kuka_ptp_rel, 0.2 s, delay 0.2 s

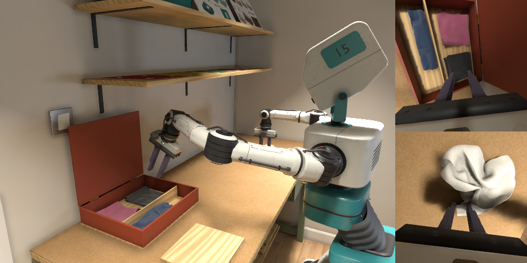R joints 90 49 -92 53 91 -90 -96, 565 -462 17, -1 0 -100, -99 -17 1, 33. L joints 111 47 -104 74 88 -74 -54, 652 361 151, 43 7 -90, 89 14 44, 38. Torso joints 255. Base. Camera -179 1092 596, 62 -75 -25, -77 -63 -1

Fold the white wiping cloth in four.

R: PTP_REL {A1 -0.04, A2 0.48, A3 0.04, A4 0.61, A5 -0.04, A6 0.01, A7 0.11}
R: GRIP(29.4)
